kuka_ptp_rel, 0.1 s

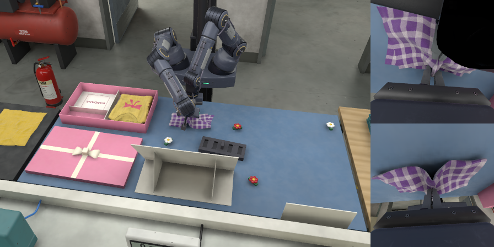R joints -10 81 28 42 -26 105 -143, 487 17 42, -63 -1 -78, 1 -100 0, 2. L joints -41 53 -21 102 -3 36 36, 434 19 13, 1 1 -100, 12 -99 0, 8. Torso joints 486. Base. Camera 1776 214 1213, -72 -12 -69, -17 98 0

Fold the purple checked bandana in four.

R: GRIP(26.0)
L: GRIP(6.6)
